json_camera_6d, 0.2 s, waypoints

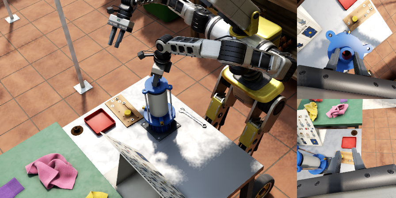R -158 -249 1769, -35 93 14, -80 -38 47, 28. L 32 -79 1666, -16 64 75, 26 -71 66, 35. Base. Camera 1438, -10 -69 -71
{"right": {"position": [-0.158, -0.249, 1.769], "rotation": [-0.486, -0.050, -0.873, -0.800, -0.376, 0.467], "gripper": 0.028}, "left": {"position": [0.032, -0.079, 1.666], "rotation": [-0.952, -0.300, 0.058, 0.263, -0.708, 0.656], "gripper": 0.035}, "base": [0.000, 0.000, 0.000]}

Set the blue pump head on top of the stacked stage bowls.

{"right": {"position": [-0.157, -0.250, 1.769], "rotation": [-0.486, -0.051, -0.873, -0.800, -0.376, 0.467], "gripper": 0.028}, "left": {"position": [0.034, -0.073, 1.671], "rotation": [-0.952, -0.301, 0.059, 0.265, -0.708, 0.655], "gripper": 0.000}, "base": [0.000, 0.000, 0.000]}
